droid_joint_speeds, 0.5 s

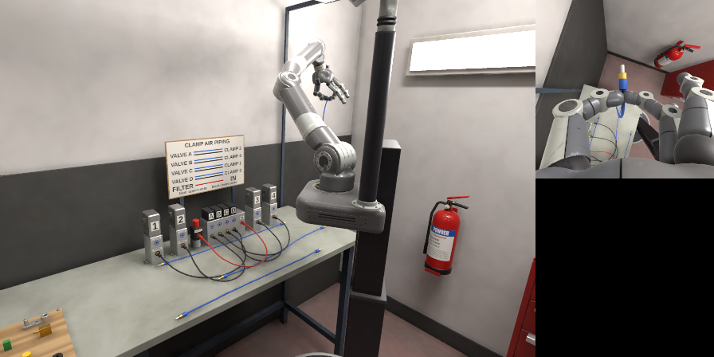R joints 31 51 -100 61 16 103 59, 173 -656 693, -26 -44 -86, -94 31 12, 0, tips 0 -13 159, 30 94 177, 0 6 163, -30 94 177. Torso joints 989. Base. Camera -36 1106 720, 29 -92 -27, -95 -30 2

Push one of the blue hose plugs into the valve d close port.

[0.00, 0.00, 0.00, 0.00, 0.00, 0.00, 0.00, 1.00, 0.000, 0.000, 0.000, 0.000, 0.000, 0.000, 0.000, 0.000, 0.000, 0.000, 0.000, 0.000, 0.000, 0.000, 0.000, 0.000]
